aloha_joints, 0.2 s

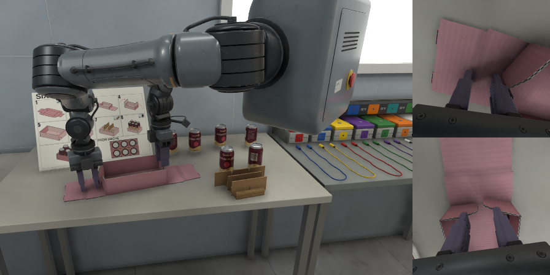R joints 91 0 -112 85 -68 3 109, 445 42 67, 0 0 -100, -91 41 0, 40. L joints 85 31 -112 71 -65 4 -73, 565 259 19, 0 0 -100, -41 -91 0, 32. Torso joints 579. Base. Camera -229 675 511, 56 -74 -36, -79 -61 2
[1.476, 0.542, -1.950, 1.236, -1.141, 0.062, -1.270, 0.34, 1.588, 0.002, -1.952, 1.476, -1.190, 0.051, 1.903, 0.42, 0.579, 0.000, 0.000, 0.000]

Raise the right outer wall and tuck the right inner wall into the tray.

[1.469, 0.501, -1.930, 1.268, -1.155, 0.033, -1.202, 0.34, 1.575, 0.002, -1.961, 1.474, -1.178, 0.043, 1.898, 0.44, 0.578, 0.000, 0.000, 0.000]
